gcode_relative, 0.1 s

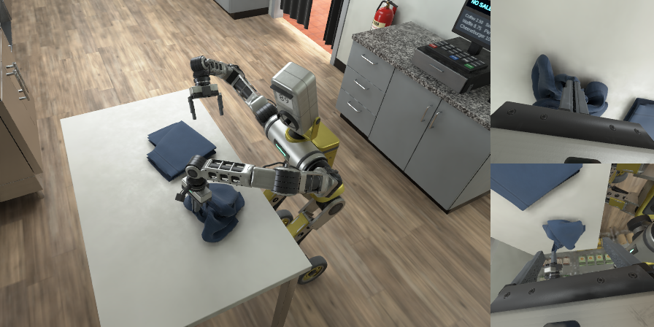R 318 -263 1046, 12 63 -77, -99 5 -11, 110. L 514 74 923, 8 -1 -100, 28 -96 3, 2. Base. Camera 733 818 1937, -34 -61 -72, -89 46 3

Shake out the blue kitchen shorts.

T2 G91 G1 X-1.5 Y1.8 Z8.9 A0.3 B-0.8 C1.9 S0.0
